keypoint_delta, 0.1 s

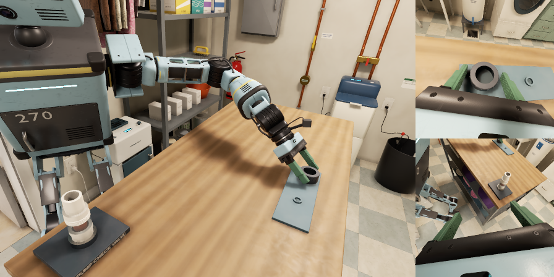R -561 217 364, 72 64 27, 56 -31 -76, 110. L 334 448 609, 60 63 -49, -64 0 -77, 74. Base. Camera 1328, 2 49 87, 100 -5 0

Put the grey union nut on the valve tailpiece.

L500500500526499531475499470 B500500500
